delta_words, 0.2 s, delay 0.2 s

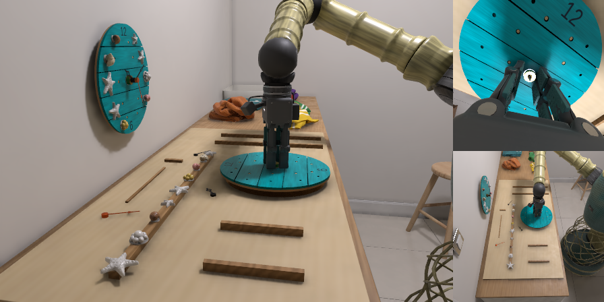R 115 257 812, 1 100 0, -6 0 100, 27. Base. Camera 317, 0 28 96, 100 1 0

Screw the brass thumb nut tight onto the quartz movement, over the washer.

R right 1 away 1 tipaway 0 close 15 B500500500
